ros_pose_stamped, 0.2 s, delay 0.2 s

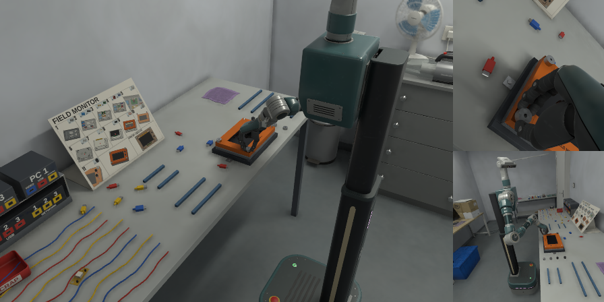R 358 -61 870, 0 0 -100, 99 11 0, 12, tips 16 33 124, 24 60 126, 6 61 125, -9 40 61, -20 39 55. Base. Camera -234 1048 1715, 44 -70 -57, -85 -52 -2
pose: {position: {x: 0.3579, y: -0.0605, z: 0.8698}, orientation: {x: 0.669, y: 0.743, z: 0.000, w: 0.002}}
gripper: {position: 0.0124}
thumb: {thumb_x: 0.0160, thumb_y: 0.0330, thumb_z: 0.1242}
index: {index_x: 0.0237, index_y: 0.0601, index_z: 0.1257}
middle: {middle_x: 0.0059, middle_y: 0.0606, middle_z: 0.1254}
ring: {ring_x: -0.0094, ring_y: 0.0400, ring_z: 0.0610}
little: {little_x: -0.0204, little_y: 0.0395, little_z: 0.0552}
base: {forward: 0.0000, left: 0.0000, turn_left: 0.000}

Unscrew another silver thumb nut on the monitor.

pose: {position: {x: 0.3583, y: -0.0613, z: 0.8695}, orientation: {x: 0.290, y: 0.957, z: -0.002, w: -0.001}}
gripper: {position: 0.0002}
thumb: {thumb_x: 0.0170, thumb_y: 0.0504, thumb_z: 0.1184}
index: {index_x: 0.0218, index_y: 0.0504, index_z: 0.1226}
middle: {middle_x: 0.0056, middle_y: 0.0520, middle_z: 0.1219}
ring: {ring_x: -0.0099, ring_y: 0.0400, ring_z: 0.0581}
little: {little_x: -0.0204, little_y: 0.0394, little_z: 0.0533}
base: {forward: 0.0000, left: -0.0001, turn_left: 0.000}
